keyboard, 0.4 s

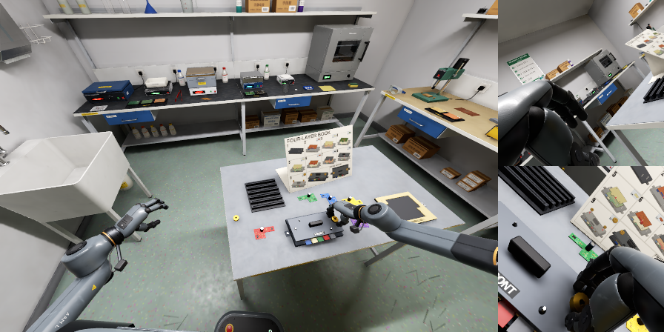R 387 697 365, 0 100 -1, -34 1 94, 29, tips 17 23 124, 26 69 124, 6 70 125, -13 40 66. L -342 580 323, 30 77 57, -35 64 -68, 46, tips 17 -15 123, 26 -78 125, 6 -78 125, -13 -40 67. Base. Head 3 45. Camera 751, 0 70 71, 100 0 0

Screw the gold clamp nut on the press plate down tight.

R> d2 r1 s1 q38
